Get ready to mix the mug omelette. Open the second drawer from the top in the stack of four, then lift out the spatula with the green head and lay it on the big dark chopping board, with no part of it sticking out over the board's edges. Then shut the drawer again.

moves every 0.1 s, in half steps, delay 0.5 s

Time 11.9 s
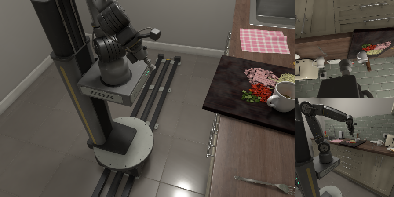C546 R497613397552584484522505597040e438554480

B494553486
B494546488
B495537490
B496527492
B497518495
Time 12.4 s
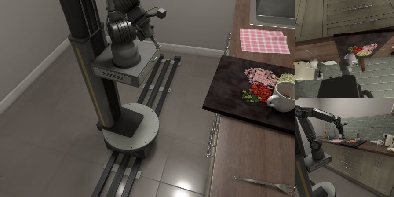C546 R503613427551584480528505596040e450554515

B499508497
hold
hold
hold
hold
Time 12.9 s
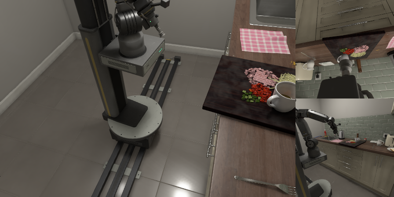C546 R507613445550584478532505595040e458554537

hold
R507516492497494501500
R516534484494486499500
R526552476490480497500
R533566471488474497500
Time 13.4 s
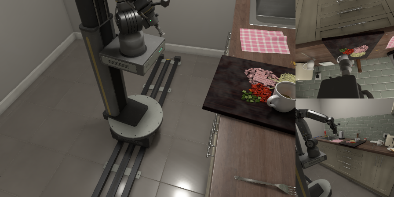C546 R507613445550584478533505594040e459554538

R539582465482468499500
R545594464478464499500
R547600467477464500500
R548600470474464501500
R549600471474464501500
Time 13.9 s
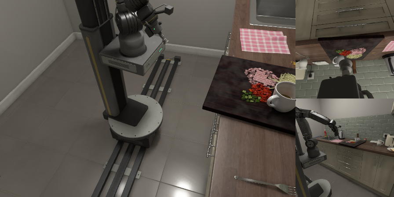C546 R511621441554582480521510597040e460552532

R550602474473464503500
R551602476472464504500
R549602480469464505500
R550602483469464505500
R551602484470464508500
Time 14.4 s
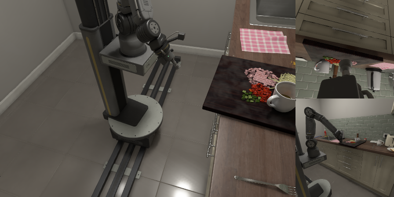C546 R524648432560578482488530595040e472552507

R553602485469466510500
R554602487467466509500
R553600489466466510500
R555600488463466511500
R557596489462468510500
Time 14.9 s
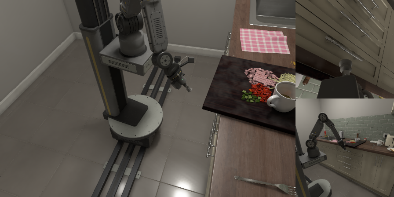C546 R537676426562577483457551574040e488563481

R560590489462468510500
R555576488463472511500
R553560489467476509500
R550544490475482506500
R544534489484488504500
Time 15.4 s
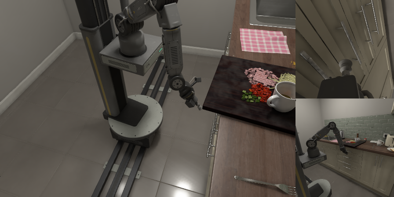C546 R552704423560577478433563538040e508583466

R534524490490494501500
R526514492
R514506496
R505502499
hold
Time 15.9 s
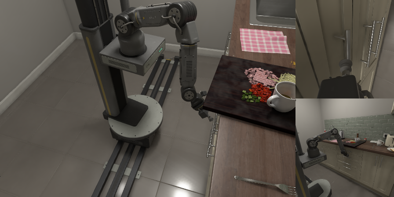C546 R567722420560575470423563503040e528604469

hold
R512498495
R526500492
R526516492
R520528493e503530490
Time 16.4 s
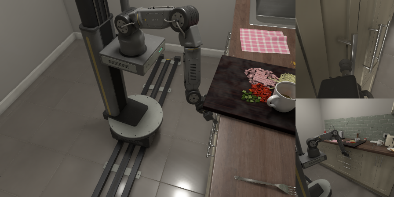C546 R571725418560574469422563500040e531610470

R511530497
R503526499
R497514501
R492504502
R485500505
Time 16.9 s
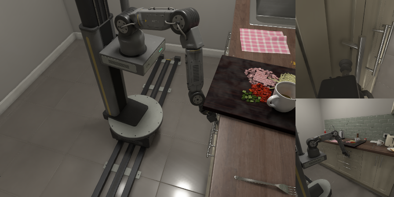C546 R575726417560574469422563501040e532612470

R477500507
R462502513
R443504518
R423504525
R414504528
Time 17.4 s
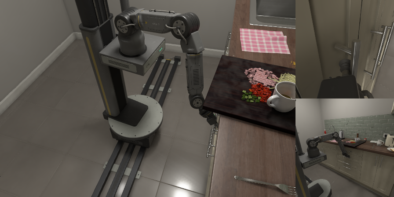C546 R576731417560574469423563500040e532617468

R408504530e489488491
R402504533e486490487
R396504534e486496485
R395504533e485498482
R395504533e484506479
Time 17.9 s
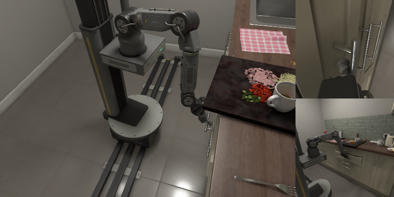C546 R566731420560574469423563500040e532614469

R395504533e479512472
R395502533
R395502533
R395504533
R395504533
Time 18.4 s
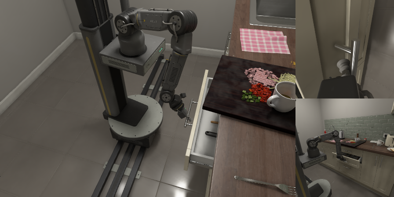C546 R539731429560574469423563500040e528612466

R395502533
R396502534
R397502533
R400502532
R408502530
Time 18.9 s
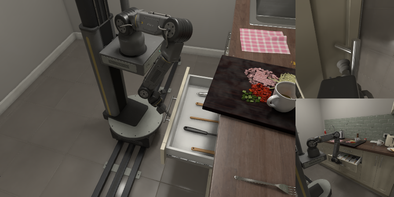C546 R512731439560574469423563500040e523616458

R418502526
R429502523
R437502521
R446502517
R455502513
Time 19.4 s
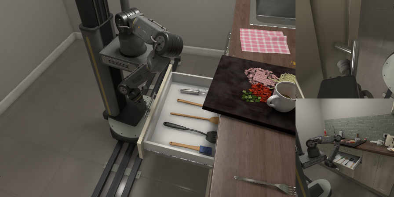C546 R486731447560574469422563500040e512627448

R466502510
R477502507
R486500504
hold
hold
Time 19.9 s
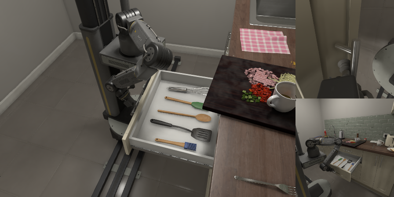C546 R471731453560574469422563500040e501637442

R497482501
R496462500e510478503
R491442499503498499500
R479428500509496501500e488430497
R467420492519494499500e485418498
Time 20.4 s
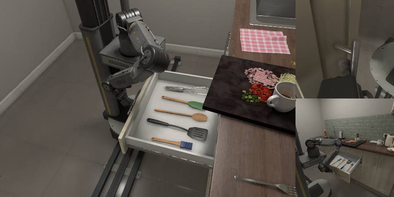C546 R466731454560574469422563500040e498639441

R466422483530492501500
R499432474534492506500
R539442469533494510500e582440555
R574462472530498513500e601450573
R596482478524500514500e601458585
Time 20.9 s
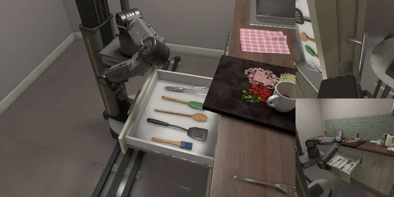C546 R464719454560575472422563501040e498629441

R605496487519502516500e596464593
R607504495513504517500e581472599
R607508503509504517500e570476601
R606510509507504516500e560478603
R605514515506506517500e552482605
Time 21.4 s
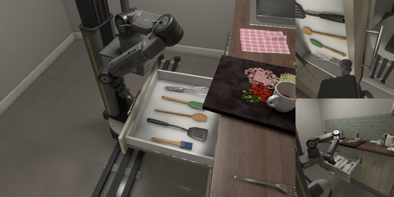C546 R471702447554584500417554516040e513612452

R604516519503508518500e544486607
R602518523501508519500
R601522525500506521500
R600524526499506522500
R597528529497508521500e518514592
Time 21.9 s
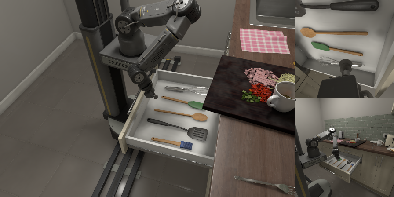C546 R500704447541591508410538524040e535604479

R594534530496510523500e518528585
R591542527495510525500
R577550522493508524500
R558556515493508519500
R539556509496506514500
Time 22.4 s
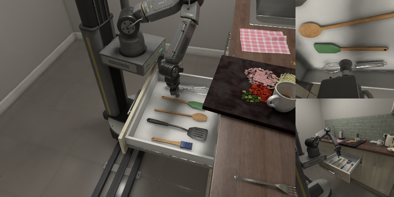C546 R529709454522597507407519530040e544602507

R522552501e511550502
R512542500499502502500
R505530499
R504514498
hold
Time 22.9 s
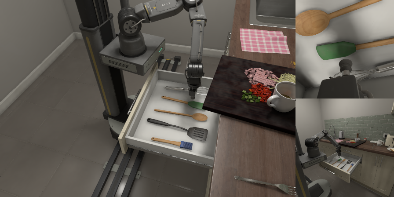C546 R549723460502600501407501536040e548613524

R500500500
hold
hold
hold
R501502503500500500460
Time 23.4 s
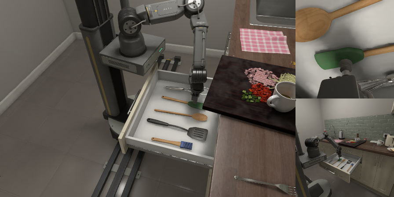C546 R552731459500600500407500537040e550622523

R502506504
R502508504
R502510504
R504510505
R504510505
R501510503
R499512502
R500512500
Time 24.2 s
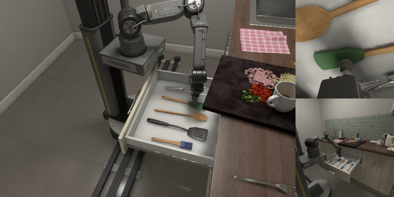C546 R552732460500600500407500538000e550622523

R502510501
R502510501
R500512500
R500512500
R500500500
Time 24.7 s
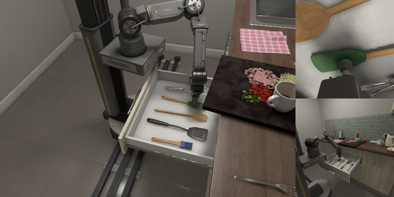C546 R553735461500600500407500538000e550624523

hold
hold
hold
hold
hold
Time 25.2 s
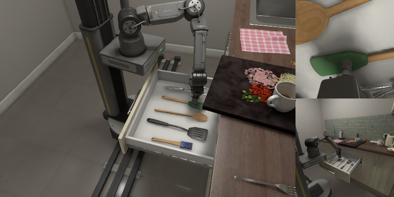C546 R553737461500600500407500538000e550626522

R496484502
R495464501500498500500
R493442500500496500500
R490426501500492500500e489446523
R490410501500484500500e483438525
R490402501500474500500e478430526
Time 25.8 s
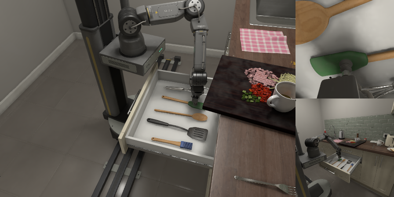C546 R553737461500600500407500538000e550625522

R489398498500470500500e473430522
R489398498502468501500e470430520
R490398497502466501500e467432518
R489400496500464500500e464436518
R491402495500464500500
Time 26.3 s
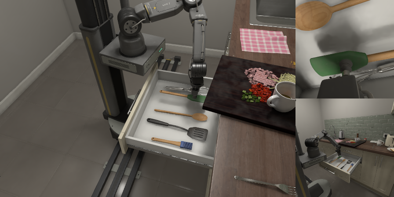C546 R551720461500600500405500531000e548612527

R492404493499464502500
R495406493499464502500e461448512
R498408492500464500500e462454510
R502410489500466500500e463460504
R508414486500466500500e466464499
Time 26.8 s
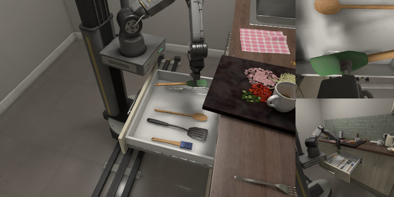C546 R548692461501600500400501499000e539593533

R517418482502464501500e473470491
R528424479502464501500e481476484
R543430474500464500500e493486477
R559438467500464500500e506498466
R572452461500466500500e519510456
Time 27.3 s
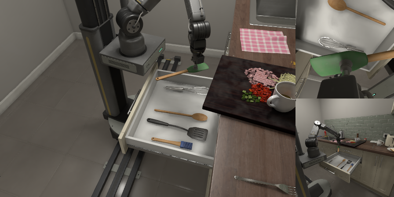C546 R547668459500600500405500469000e528579536

R581466457500466500500e529522447
R586482456499466497500e536532442
R584502459499466497500
R571522465501468498500
R555538474501474498500
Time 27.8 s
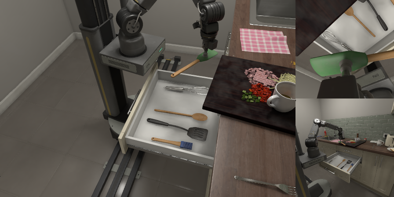C546 R556645452500600500424500436000e524574530

R532548484498482499500
R516550493498490499500
R506540497
R501528498
R500516500
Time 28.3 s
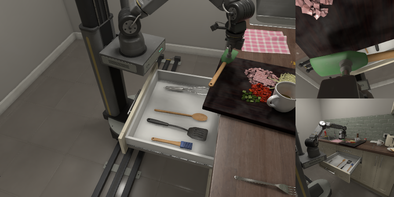C546 R576641442500600500445500416000e533583515

hold
R500500500
hold
R500500500
R500504500e505508503
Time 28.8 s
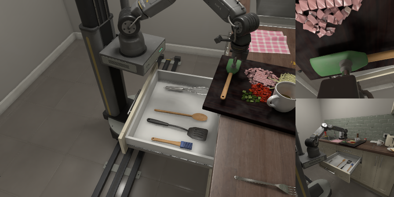C546 R583653438500600500456500410000e537588511

R501508498
R503510499
R500512500
R500512500
R500510500
R500510500
